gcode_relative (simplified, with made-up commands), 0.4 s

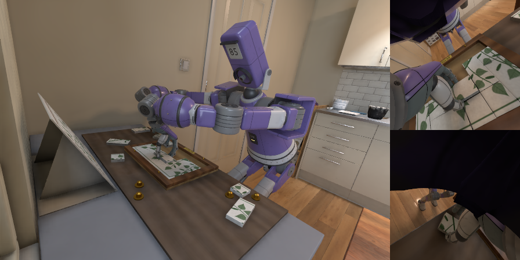R 447 -314 43, 0 0 -100, -56 83 0, 56, tips 15 11 124, 24 82 125, 6 83 125, -10 40 66. L 528 -51 38, 17 4 -99, 98 14 17, 45, tips 16 -16 125, 24 -76 125, 7 -76 125, -10 -43 56. Base. Camera 838 597 383, -54 -79 -30, -84 54 11

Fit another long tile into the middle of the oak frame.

T1 G91 G1 X0.0 Y0.0 Z0.0 A0.0 B0.0 C0.0 S56.1
T2 G91 G1 X1.0 Y0.0 Z-1.0 A0.0 B0.0 C0.0 S44.7
T2 M100 (thumb) -0.4 13.2 1.5
T2 M100 (index) 0.9 -7.1 0.3
T2 M100 (middle) 0.2 -6.2 1.2
